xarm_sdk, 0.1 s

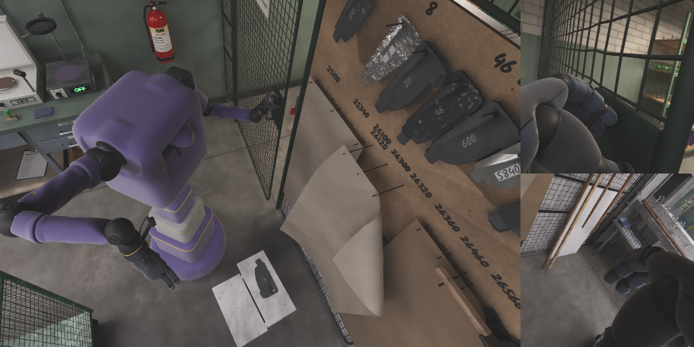R 420 -480 1424, 1 1 -100, 94 -34 1, 83, tips 17 -11 104, 26 92 107, 7 92 107. L 385 609 1191, 55 67 -50, 59 -73 -34, 40, tips 17 -13 105, 26 -68 106, 7 -68 106. Camera 739 -614 2338, -18 53 -83, 92 39 5
right.set_servo_cartesian([419.8, -479.5, 1424.1, 179.7, -0.4, 70.4])
right.set_gripper_position(850)
right.move_thumb(16.7, -10.8, 104.2)
right.move_index(26.3, 91.8, 106.6)
right.move_middle(7.2, 91.8, 106.6)
left.set_servo_cartesian([385.4, 609.1, 1190.8, -146.3, -52.8, 10.8])
left.set_gripper_position(409)
left.move_thumb(16.8, -12.7, 105.3)
left.move_index(26.3, -68.1, 106.3)
left.move_middle(7.2, -68.1, 106.3)

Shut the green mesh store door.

right.set_servo_cartesian([419.7, -479.5, 1424.5, 179.7, -0.4, 70.4])
left.set_servo_cartesian([403.0, 625.2, 1191.8, -149.2, -54.6, 13.6])
left.set_gripper_position(413)
left.move_thumb(17.0, -12.5, 105.3)
left.move_index(26.3, -69.2, 107.1)
left.move_middle(7.2, -67.7, 106.2)
